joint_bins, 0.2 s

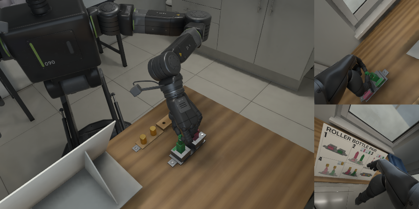R joints 122 44 -77 120 -98 98 -106, 453 -138 283, 0 0 -100, 100 0 0, 96, tips 15 -12 123, 21 106 124, 4 106 125, -13 107 122, -28 104 102. L joints 87 63 -76 112 53 -74 61, 552 291 89, 3 -1 -100, -99 -15 -3, 2, tips 18 -34 106, 18 -58 108, 7 -44 66, -10 -42 59, -22 -40 54. Torso joints 173. Base. Camera 944 115 641, -70 20 -69, 35 93 -9

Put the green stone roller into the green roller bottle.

128 128 128 128 128 128 128 255 128 128 128 128 128 128 128 128 128 128 128 128 128 128 128 127 128 128 129 125 129 130 0 128 128 128 128 128 128 128 128 128 128 128 128 128 128 128 128 128 128 128
